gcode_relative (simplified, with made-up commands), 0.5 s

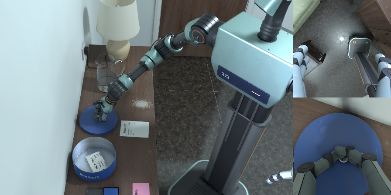R 393 -572 837, 31 -33 -89, -46 -87 17, 1, tips 0 -12 144, 12 -5 140, -12 18 147. L 410 363 1285, 0 0 -100, 0 -100 0, 126, tips 0 75 145, 12 -74 147, -12 -74 147. Camera 1075 334 2149, -53 -45 -72, -69 72 6

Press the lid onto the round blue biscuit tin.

T1 G91 G1 X4.5 Y3.4 Z65.8 A0.1 B0.2 C2.4 S0.0
T1 M100 (thumb) 0.0 -11.0 6.8
T1 M100 (index) 0.0 6.5 4.6
T1 M100 (middle) 0.0 5.0 2.3
T2 G91 G1 X0.2 Y-0.7 Z0.2
